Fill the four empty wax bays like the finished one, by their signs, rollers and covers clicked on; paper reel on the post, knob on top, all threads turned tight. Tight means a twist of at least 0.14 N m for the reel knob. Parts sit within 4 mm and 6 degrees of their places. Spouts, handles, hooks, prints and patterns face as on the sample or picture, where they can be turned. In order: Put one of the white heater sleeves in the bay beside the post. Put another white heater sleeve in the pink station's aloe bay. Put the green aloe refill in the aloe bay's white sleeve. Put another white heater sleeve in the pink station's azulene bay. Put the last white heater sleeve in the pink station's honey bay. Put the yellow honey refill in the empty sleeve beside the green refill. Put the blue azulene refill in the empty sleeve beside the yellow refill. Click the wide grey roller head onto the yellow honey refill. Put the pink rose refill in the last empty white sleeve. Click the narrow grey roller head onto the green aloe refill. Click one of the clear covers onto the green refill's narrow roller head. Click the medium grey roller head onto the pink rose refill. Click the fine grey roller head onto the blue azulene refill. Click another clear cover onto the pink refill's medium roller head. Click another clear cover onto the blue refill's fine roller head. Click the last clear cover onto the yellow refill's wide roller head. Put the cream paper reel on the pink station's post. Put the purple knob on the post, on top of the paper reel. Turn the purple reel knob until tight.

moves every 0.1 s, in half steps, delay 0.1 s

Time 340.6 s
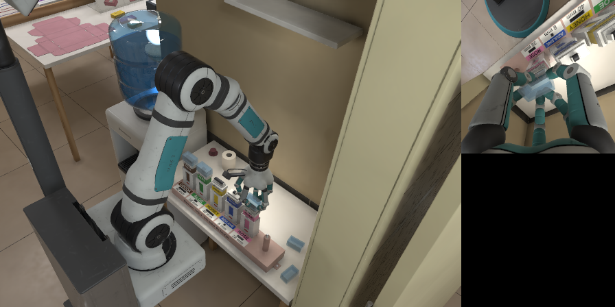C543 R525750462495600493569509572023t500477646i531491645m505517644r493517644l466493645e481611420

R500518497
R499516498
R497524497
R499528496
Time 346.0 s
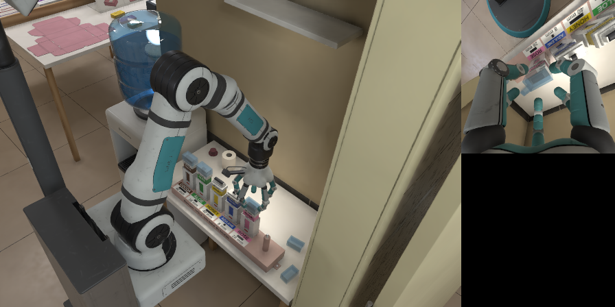C543 R525746461495600493569509572064t500460647i541487646m523532647r477532647l457486647e478609418

Rl503501500
Rt500499500i500500501r499501500
Rt500491502i510496502m505507502r495507502l488496503
Rt500475504i532490504m515520504r485520504l464488502
Rt500461502i558481493m524533502r478529502l447483495
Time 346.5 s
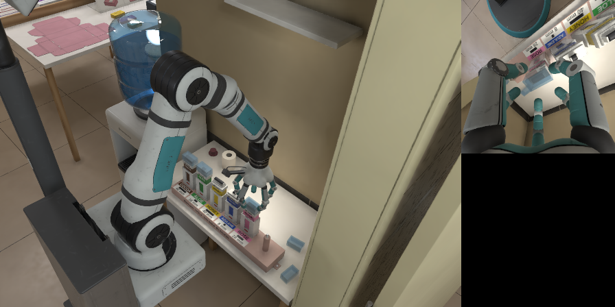C543 R525746461495600492569509572081t500450649i549484649m528539649r472539649l448483650e478609418

Rt500463498i562480482m523531498r476533498l441481481
Rt500475496i544486480m517523496r483524496l459486480
Rt500486497
Rl490497492
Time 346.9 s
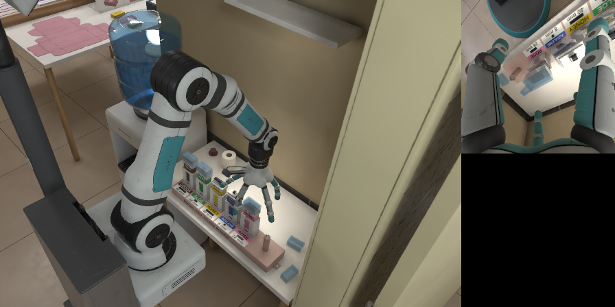C543 R525746461495600492569509572158t500412647i609465633m552571647r448571647l392465633e478609418

Rt500498499i504499496l496499497
Rl498500498
R500496497t500503500i502499498m499499500r501498500
R505490496t500506500m497496500r503495500
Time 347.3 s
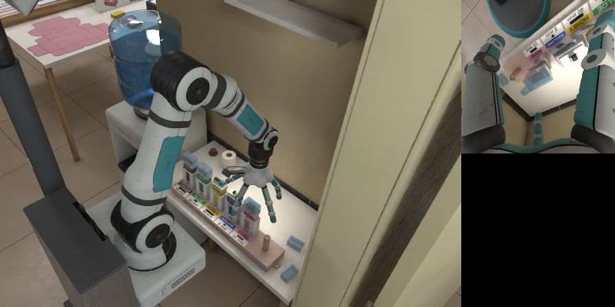C543 R525746461495600492569509572158t500411646i610465632m553573647r448573647l388464629e478609418

R512486495t500509500m495493500r505493500
R522490492t500511500m494492500r505492500
R528496490t500510500m494492500r506492500
R532498489t500507500m494492499r506491500
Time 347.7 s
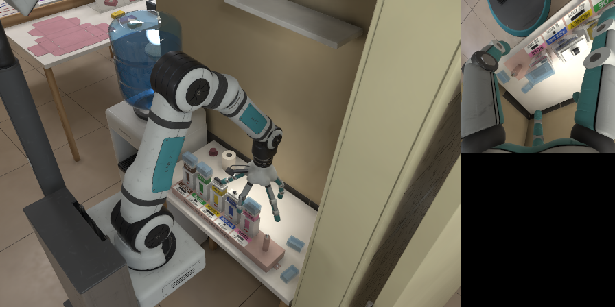C543 R528744460495600492569509572142t500422647i613463629m547564647r453564647l388464629e479609417

R536498491t500505499m494492499r506491499
R537498488t500505500m494492500r506491500
R535498489500500497500t500506500m494492500r506491500
R535500489t500507500m494491500r507491500
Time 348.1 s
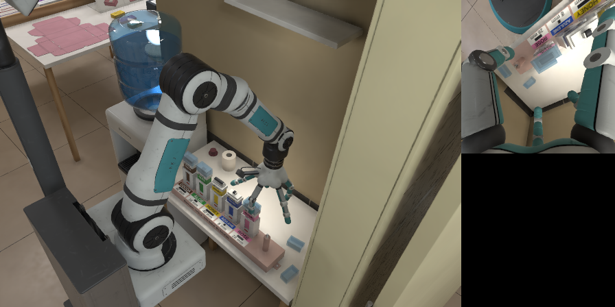C543 R536744458495600492569509572121t500429647i613463629m540555647r461554647l388464629e482610417

R535498489502498496500t500508500m493491500r507491500
R535498489502498496500t500508500m493491500r507491500
R534498488502500496500t500508500m493491500r507491500
R535500489501500494500t500508500m493490500r507490500
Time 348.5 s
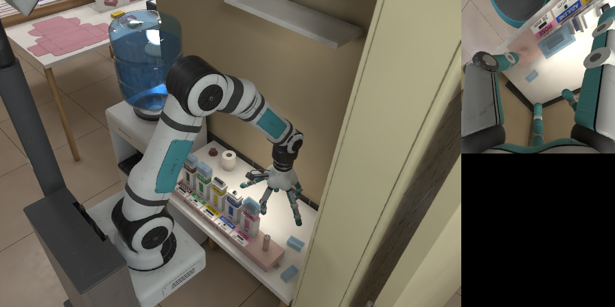C543 R545744456498600494568506573094t500440647i613463629m531543647r469542647l388464629e486612417

R535498489t500508500m493490500r507490500
R534498491502498496500t500509500m493490500r507490500
R535502489502498496500t500510500m494491500r503496500
R535514489502500496500t500511500m497495500r503496500
